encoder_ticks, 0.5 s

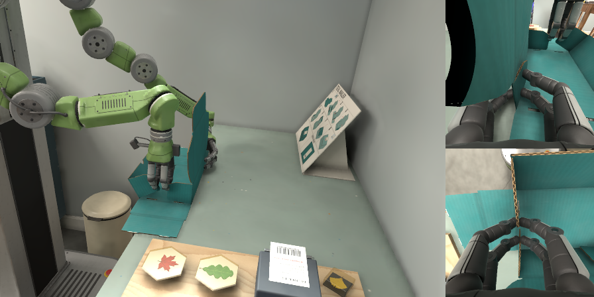R joints -17 -17 55 61 43 -124 -32, 456 -83 876, 0 0 -100, -3 100 0, 0, tips 19 -9 145, 18 5 144, -18 7 145, -18 -7 145. L joints 21 20 29 8 102 -106 -2, 539 127 858, 18 -92 -34, -98 -19 -1, 4, tips 19 10 143, 18 -10 142, -18 -9 143, -18 8 142. Torso joints 798. Base. Camera 727 -888 1381, -11 91 -41, 99 15 7
1856,1860,2671,2745,2539,642,1689,0,19,-9,145,18,5,144,-18,7,145,-18,-7,145,2291,2271,2377,2142,3204,842,2026,4,19,10,143,18,-10,142,-18,-9,143,-18,8,142,798,0,0,2048

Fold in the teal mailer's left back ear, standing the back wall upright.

1856,1860,2676,2744,2543,636,1692,0,19,3,139,18,-11,135,-18,-12,135,-18,12,135,2293,2269,2375,2150,3205,838,2031,0,19,4,140,18,1,138,-18,2,138,-18,-6,135,798,0,0,2048
